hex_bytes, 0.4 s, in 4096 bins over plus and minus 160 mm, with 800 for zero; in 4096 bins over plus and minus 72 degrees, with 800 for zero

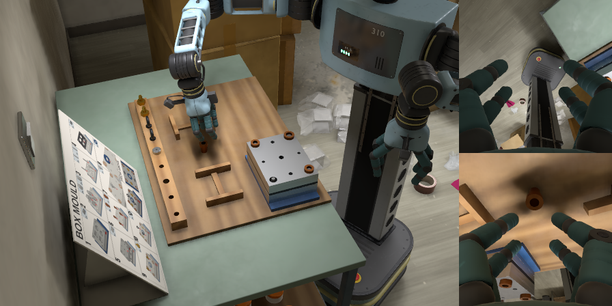R -93 947 1111, 21 98 -1, 4 0 100, 35, tips 19 -26 131, 19 26 131, -19 25 131, -19 -26 131. L 329 791 784, 0 100 1, -94 0 34, 61, tips 19 39 131, 19 -39 131, -19 -38 131, -19 38 131. Base. Camera 1037, -2 68 73, 100 4 0

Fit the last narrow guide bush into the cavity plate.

84A802986800800800AED800800800800800800800800800800800800800800800800800800738800800800800800800800800800800800800800800800
